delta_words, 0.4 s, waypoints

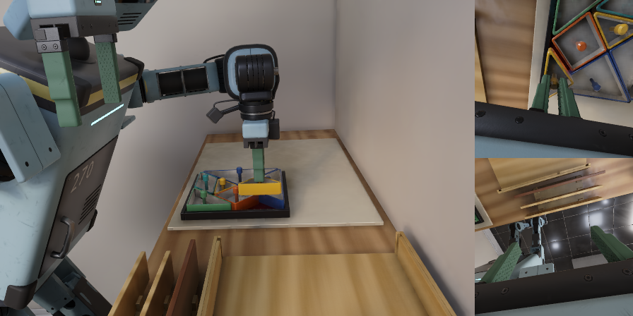R -170 84 471, 0 100 0, -8 0 -100, 110. L 27 314 814, 0 100 0, 11 0 99, 14. Base. Camera 1315, -2 32 95, 100 6 0

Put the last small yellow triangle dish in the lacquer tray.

R right 0 L down 13 away 1 tipaway 0 close 6 B500500500
